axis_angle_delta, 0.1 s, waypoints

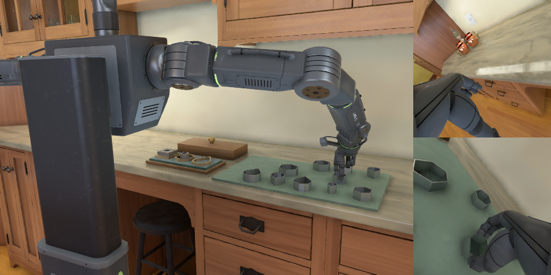R 450 -551 34, 0 0 -100, 98 20 0, 36, tips 13 15 105, 20 63 105, 6 63 105, -8 33 56, -18 33 50. L 268 540 201, 0 0 -100, -71 -70 0, 81, tips 13 10 103, 18 -89 104, 3 -90 105, -11 -90 102, -24 -88 86. Base. Camera -660 -617 403, 88 42 -22, 43 -90 -3

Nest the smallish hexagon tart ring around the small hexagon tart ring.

right position: 0.0 0.0 -0.1; rotation: -0.13 0.04 0.99 0.6; gripper: 1.9; thumb: 0.2 2.5 -0.6; index: -0.1 -1.2 -0.2; middle: -0.1 -1.2 -0.3; ring: 0.0 0.0 -0.3; little: 0.1 0.1 -0.3
left position: 0.0 0.0 0.0
base: 0.1 0.0 0.0
